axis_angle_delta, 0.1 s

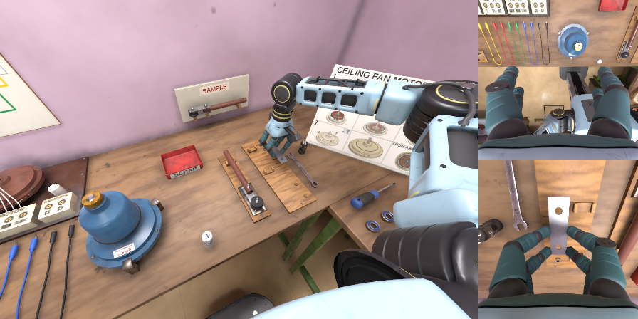R 494 -346 68, 0 1 -100, -1 100 1, 20, tips 19 -18 130, 19 19 131, -19 19 130, -19 -18 130. L 412 240 459, 0 0 -100, 0 -100 0, 112, tips 19 66 131, 19 -66 131, -19 -66 131, -19 66 131. Base. Head -25 47. Camera 126 -35 516, 62 -29 -73, -42 -91 0

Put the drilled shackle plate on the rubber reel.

right position: -3.4 5.2 1.6; rotation: 0.07 0.99 0.11 0.3; gripper: 0.6; thumb: 0.0 1.2 -0.4; index: 0.0 -2.0 -0.8; middle: 0.0 -1.8 -0.7; ring: 0.0 1.8 -0.7
left position: 0.0 0.0 0.0; rotation: -0.56 -0.83 0.05 0.1
base: 0.0 0.0 0.0
